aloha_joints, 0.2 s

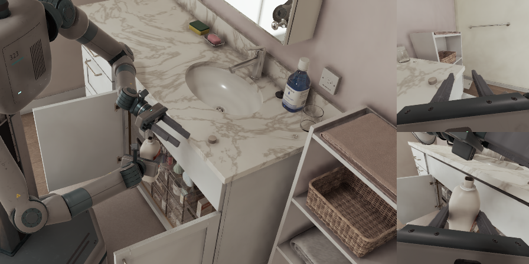R joints 31 14 -61 89 -97 47 -58, 463 190 682, -10 90 -43, 99 11 0, 66. L joints 12 45 -48 130 -28 -51 -106, 585 181 821, 95 -22 -22, -20 -97 11, 56. Torso joints 796. Camera 1013 -1008 1950, -22 72 -65, 93 36 8
[0.203, 0.779, -0.838, 2.262, -0.481, -0.895, -1.853, 0.43, 0.533, 0.242, -1.070, 1.554, -1.690, 0.821, -1.018, 0.52, 0.796]

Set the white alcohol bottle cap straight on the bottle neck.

[0.386, 0.894, -0.917, 2.150, -0.213, -0.667, -1.898, 0.43, 0.529, 0.233, -1.059, 1.520, -1.716, 0.783, -0.998, 0.49, 0.796]
